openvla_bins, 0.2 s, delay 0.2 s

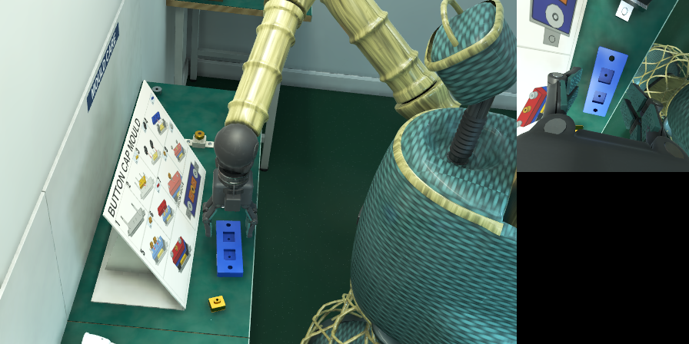R -65 116 1395, -9 73 68, 99 3 10, 76. Camera 1099, 10 -73 -67

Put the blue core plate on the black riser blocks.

127 129 128 128 126 127 173
